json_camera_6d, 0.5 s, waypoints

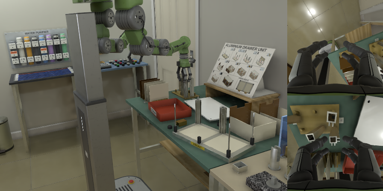R 282 -111 1861, 6 95 30, 39 25 -89, 38, tips 18 -26 147, 18 27 147, -18 26 146, -18 -26 146. L -60 -264 2093, 6 95 30, 100 -4 -9, 40, tips 18 28 147, 18 -28 147, -18 -28 147, -18 27 146. Base. Camera 621, -6 -95 -30
{"right": {"position": [0.282, -0.111, 1.861], "rotation": [0.920, -0.168, 0.353, 0.386, 0.252, -0.887], "gripper": 0.038, "thumb": [0.018, -0.026, 0.147], "index": [0.018, 0.027, 0.147], "middle": [-0.018, 0.026, 0.146], "ring": [-0.018, -0.026, 0.146]}, "left": {"position": [-0.060, -0.264, 2.093], "rotation": [0.077, -0.306, 0.949, 0.995, -0.036, -0.093], "gripper": 0.040, "thumb": [0.018, 0.028, 0.147], "index": [0.018, -0.028, 0.147], "middle": [-0.018, -0.028, 0.147], "ring": [-0.018, 0.027, 0.146]}, "base": [0.000, 0.000, 0.000]}

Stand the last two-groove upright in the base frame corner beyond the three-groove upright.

{"right": {"position": [0.282, -0.106, 1.863], "rotation": [0.926, -0.163, 0.341, 0.374, 0.263, -0.889], "gripper": 0.022, "thumb": [0.018, -0.018, 0.147], "index": [0.018, 0.019, 0.146], "middle": [-0.018, 0.019, 0.146], "ring": [-0.018, -0.018, 0.146]}, "left": {"position": [-0.060, -0.264, 2.092], "rotation": [0.077, -0.307, 0.949, 0.995, -0.036, -0.093], "gripper": 0.039, "thumb": [0.018, 0.028, 0.146], "index": [0.018, -0.028, 0.146], "middle": [-0.018, -0.028, 0.146], "ring": [-0.018, 0.028, 0.146]}, "base": [0.000, 0.001, 0.000]}
